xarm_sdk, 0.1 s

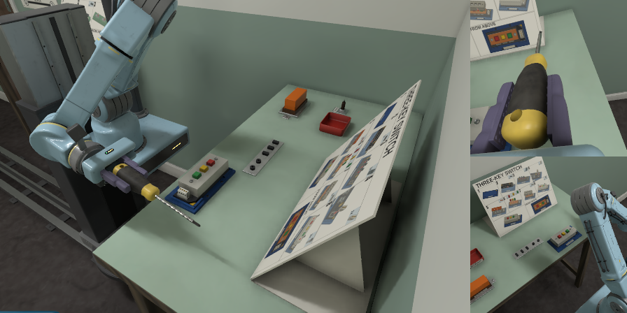R 459 -267 141, 98 -1 -20, -1 -100 0, 32. Camera 856 -500 513, -44 67 -61, 84 54 -2
arm.set_servo_cartesian([459.3, -266.8, 141.1, 179.7, -78.3, -0.2])
arm.set_gripper_position(381)

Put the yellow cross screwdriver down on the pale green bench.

arm.set_servo_cartesian([455.9, -285.5, 105.7, 178.5, -84.9, 1.0])
arm.set_gripper_position(0)
